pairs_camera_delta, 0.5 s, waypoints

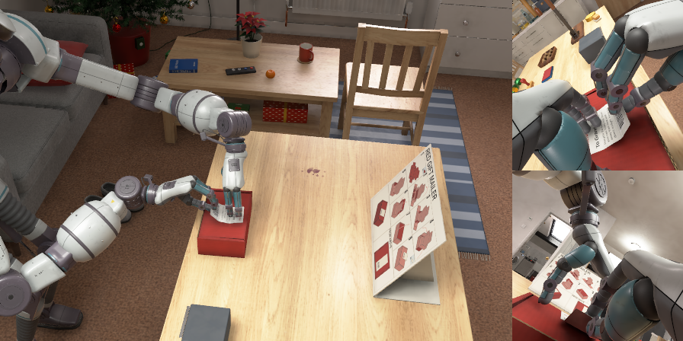R -139 104 1844, 79 52 33, 61 -57 -55, 4, tips 21 42 153, 30 64 154, 6 67 153. L -75 100 1885, 2 74 67, -9 -67 74, 68, tips 21 -14 153, 30 -102 154, 6 -103 155. Base. Camera 2161, 2 -76 -64

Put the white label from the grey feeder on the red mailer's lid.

R: position x=-44 y=-18 z=-12 rotation rx=-0.1 ry=+1.4 rz=-0.9 grip=+6 thumb thumb_x=+1 thumb_y=-1 thumb_z=-1 index index_x=+0 index_y=+5 index_z=+0 middle middle_x=+0 middle_y=+4 middle_z=+0 | L: position x=+0 y=+4 z=+5 rotation rx=+1.3 ry=+0.1 rz=+0.0 grip=+1 thumb thumb_x=+0 thumb_y=+0 thumb_z=+1 index index_x=-1 index_y=-1 index_z=+1 middle middle_x=+0 middle_y=+0 middle_z=+0 | base forward=+0 left=+0 turn_left=+0.0
